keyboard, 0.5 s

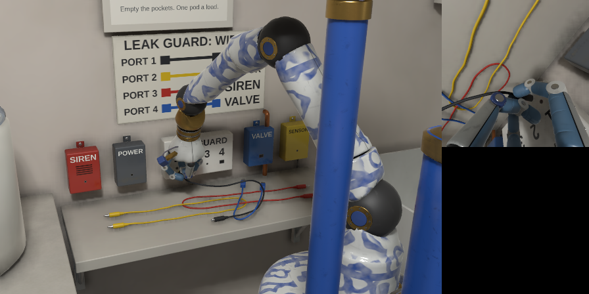R -92 553 1228, -11 96 27, -37 -29 88, 14, tips 0 29 102, 8 0 127, -8 0 127. Camera 613, 0 35 94, 100 -1 0

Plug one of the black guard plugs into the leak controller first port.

> a7 r7 w8 k1 e1
